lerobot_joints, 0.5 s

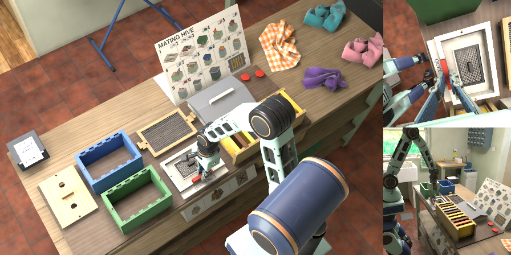R joints 4 22 12 132 -4 26 -79, 373 62 923, -1 5 -100, 100 1 -1, 13. Torso joints 406. Base. Camera -152 502 2403, 42 -30 -86, -56 -83 2
{"j1.pos": 3.5, "j2.pos": 22.3, "j3.pos": 12.4, "j4.pos": 132.2, "j5.pos": -3.6, "j6.pos": 26.4, "j7.pos": -79.4, "grip.pos": 10, "t1.pos": 405.6, "forward.pos": 0.0, "left.pos": 0.0, "turn_left.pos": 0.0}

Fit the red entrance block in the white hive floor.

{"j1.pos": -1.6, "j2.pos": 23.7, "j3.pos": 9.2, "j4.pos": 132.3, "j5.pos": -7.4, "j6.pos": 24.9, "j7.pos": -73.7, "grip.pos": 0, "t1.pos": 405.5, "forward.pos": 0.0, "left.pos": -0.1, "turn_left.pos": 0.0}
